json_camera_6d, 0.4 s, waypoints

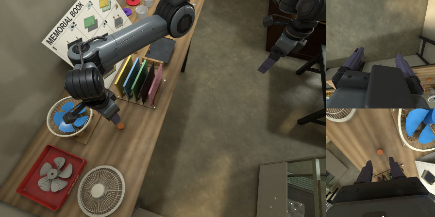R -188 26 567, -2 41 91, -80 -55 23, 48. L 402 -181 602, -1 41 91, -65 69 -32, 94. Base. Camera 1490, 1 -41 -91
{"right": {"position": [-0.188, 0.026, 0.567], "rotation": [-0.594, 0.730, -0.339, -0.804, -0.549, 0.228], "gripper": 0.048}, "left": {"position": [0.402, -0.181, 0.602], "rotation": [0.758, 0.600, -0.257, -0.652, 0.689, -0.315], "gripper": 0.094}, "base": [0.000, 0.000, 0.000]}

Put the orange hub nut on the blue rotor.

{"right": {"position": [-0.181, 0.060, 0.646], "rotation": [-0.581, 0.740, -0.340, -0.814, -0.533, 0.231], "gripper": 0.048}, "left": {"position": [0.401, -0.181, 0.602], "rotation": [0.758, 0.600, -0.257, -0.652, 0.689, -0.316], "gripper": 0.094}, "base": [0.000, 0.000, 0.000]}
